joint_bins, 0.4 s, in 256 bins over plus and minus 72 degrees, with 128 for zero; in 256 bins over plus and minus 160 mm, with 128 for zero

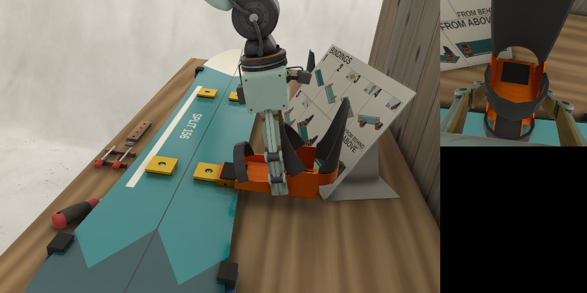R joints 91 51 73 0 41 0, 13 -1034 40, 0 -26 -97, -100 2 0, 123. Torso joints 20. Base. Camera -767 -985 483, 88 10 -46, 15 -99 7

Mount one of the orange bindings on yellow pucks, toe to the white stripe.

128 126 132 128 125 128 165 128 128 128 128
